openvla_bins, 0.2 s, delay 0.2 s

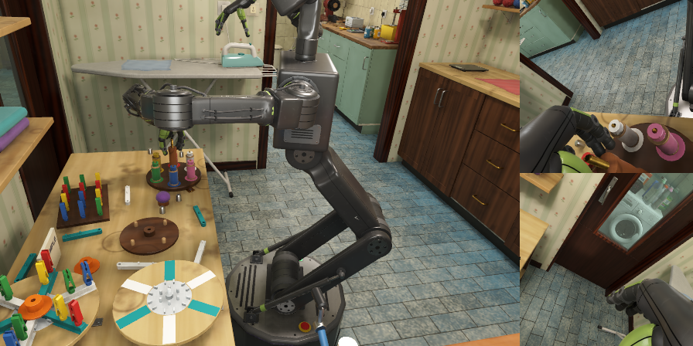R -107 -556 1463, -5 87 48, -100 -7 2, 96, tips 15 -12 123, 21 106 124, 4 106 125, -13 107 122, -28 104 102. L -295 -81 1235, -5 88 47, -59 36 -73, 40, tips 15 -20 124, 23 -75 125, 7 -75 125, -10 -40 66, -21 -39 59. Base. Camera 1437, 5 -87 -49

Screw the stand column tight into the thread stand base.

128 128 128 128 128 128 255 128 128 128 128 128 128 128 128 128 128 128 128 128 128 128 128 128 128 131 78 101 106 128 128 128 128 128 128 128 128 128 128 128 128 128 128 128 128 128 128
